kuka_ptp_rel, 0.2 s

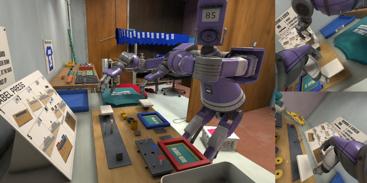R joints 101 49 -59 100 53 -54 17, 661 -165 160, 37 1 -93, 80 50 33, 73, tips 15 5 124, 23 92 126, 6 94 125, -10 40 67. L joints 123 7 -88 119 51 -94 96, 418 -127 130, 4 -4 -100, -96 26 -5, 73, tips 15 -3 125, 21 -91 126, 4 -91 125, -12 -92 122. Torso joints 325. Base. Camera 954 562 390, -53 -80 -29, -84 54 3

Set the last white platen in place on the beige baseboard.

R: PTP_REL {A1 0.03, A2 -0.06, A3 -0.01, A4 0.06, A5 -0.09, A6 -0.10, A7 0.09}
R: GRIP(52.7)
R: SET_thumb({thumb_x 0.0, thumb_y 5.1, thumb_z 0.1})
R: SET_index({index_x -0.1, index_y -8.8, index_z 0.3})
R: SET_middle({middle_x 0.0, middle_y -7.6, middle_z 0.0})
L: PTP_REL {A1 -1.12, A2 -0.92, A3 -0.74, A4 -1.84, A5 0.54, A6 0.43, A7 -0.94}
L: GRIP(73.7)
